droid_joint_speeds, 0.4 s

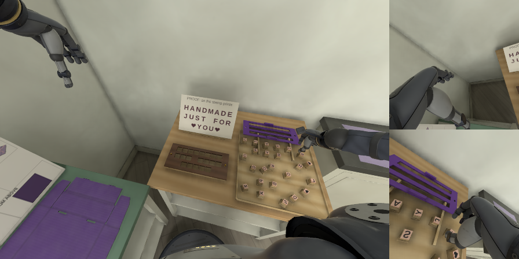R joints 26 96 -66 103 34 -34 87, 400 -580 81, 0 0 -100, 81 -59 0, 19, tips 15 24 124, 15 72 125, 6 44 74, -10 40 66, -21 39 59. L joints 99 46 -62 106 73 -101 53, 537 202 475, 0 0 -100, -100 0 0, 96, tips 15 12 123, 21 -106 124, 4 -106 125, -13 -107 122, -28 -104 102. Torso joints 819. Base. Camera 125 -16 666, 63 -13 -77, -21 -98 0

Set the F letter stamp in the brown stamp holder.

[-0.02, -0.03, -0.02, -0.18, 0.05, 0.01, 0.10, 0.80, 0.000, 0.000, 0.000, 0.000, 0.000, 0.000, 0.000, 0.000, 0.000, 0.000, 0.000, 0.000, 0.000, 0.000, 0.000, 0.00, 0.00, 0.00, 0.00, 0.00, 0.00, 0.00, 0.00, 0.000, 0.000, 0.000, 0.000, 0.000, 0.000, 0.000, 0.000, 0.000, 0.000, 0.000, 0.000, 0.000, 0.000, 0.000, 0.000, 0.000, 0.000, 0.000]
